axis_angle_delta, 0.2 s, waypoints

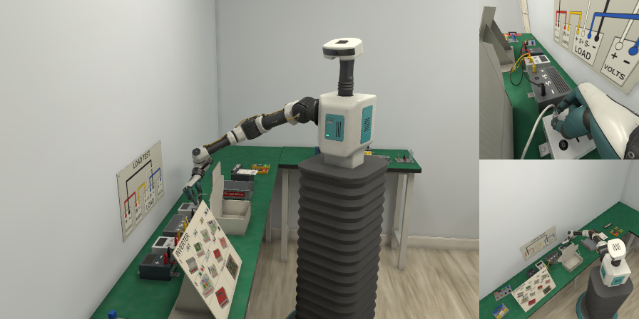R 326 -582 95, 16 53 -83, 98 -15 9, 1, tips 15 36 124, 17 58 126, 6 45 62, -10 43 56, -22 41 51. Base. Camera 1685 870 920, -72 -63 -30, -65 76 -1

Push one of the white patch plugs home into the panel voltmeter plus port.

position: 0.0 0.0 -0.4; rotation: 0.05 0.99 -0.09 0.6; gripper: 0.0; thumb: 0.1 1.3 -0.4; index: 0.1 -1.3 -0.4; middle: 0.0 0.0 0.0; ring: 0.0 0.0 0.0; little: 0.0 0.0 0.0
base: 0.1 0.0 0.0
